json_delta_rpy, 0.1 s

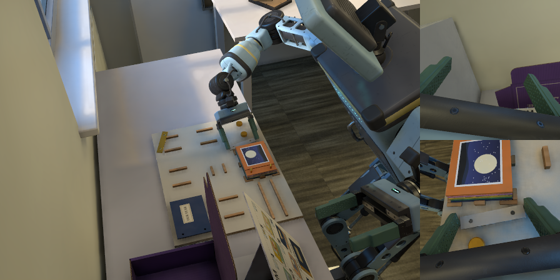R 395 -253 808, -12 71 -69, 98 17 0, 97. L 430 465 1247, 99 7 -8, 3 -90 -44, 110. Base. Camera 693 872 1855, -12 -74 -66, -97 23 -8

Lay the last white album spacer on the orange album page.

{"right": {"position": {"x": 0.1, "y": 0.4, "z": 2.5}, "grip": 0.82}}
